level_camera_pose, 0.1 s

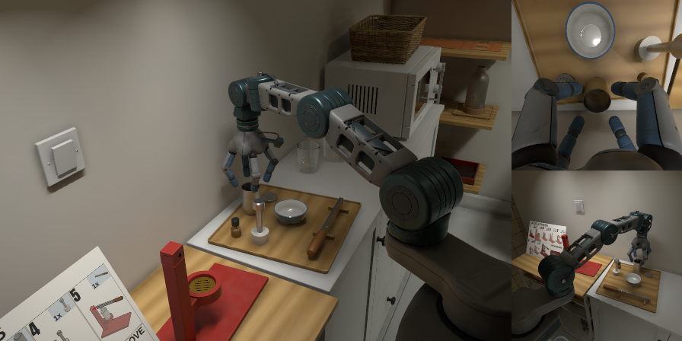R -43 626 1152, 0 100 0, -97 0 -24, 72, tips 0 -46 158, 46 0 157, 0 45 157, -46 0 158. Camera 740, -2 46 89, 100 4 0
R489656538500600500403500476072t500500500i500500500m500500500r500500500

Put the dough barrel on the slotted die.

R489662538500600500403500475072i499500500
